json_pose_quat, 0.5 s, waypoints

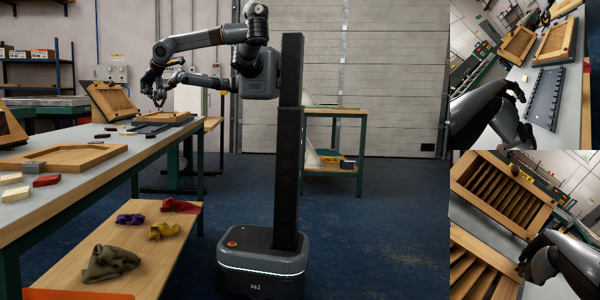R 690 -173 937, 6 9 -99, 98 19 8, 5, tips 16 35 123, 25 60 125, 6 53 124, -14 42 56. L 400 478 995, 0 0 -100, -87 50 0, 26, tips 17 -17 108, 27 -75 109, 6 -43 74, -13 -41 66. Base. Camera -316 1897 1051, 27 -95 -17, -96 -28 2
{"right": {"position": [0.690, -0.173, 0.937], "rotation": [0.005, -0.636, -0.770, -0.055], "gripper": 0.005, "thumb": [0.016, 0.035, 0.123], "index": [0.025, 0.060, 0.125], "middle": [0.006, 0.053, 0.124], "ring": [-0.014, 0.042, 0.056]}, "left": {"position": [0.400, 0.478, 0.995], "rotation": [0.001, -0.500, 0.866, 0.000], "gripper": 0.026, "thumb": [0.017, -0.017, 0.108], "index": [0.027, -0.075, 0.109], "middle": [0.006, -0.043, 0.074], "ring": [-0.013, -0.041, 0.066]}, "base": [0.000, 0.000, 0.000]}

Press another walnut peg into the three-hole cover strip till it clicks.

{"right": {"position": [0.690, -0.173, 0.929], "rotation": [0.008, -0.636, -0.769, -0.058], "gripper": 0.000, "thumb": [0.018, 0.045, 0.120], "index": [0.024, 0.050, 0.121], "middle": [0.006, 0.051, 0.123], "ring": [-0.013, 0.042, 0.057]}}
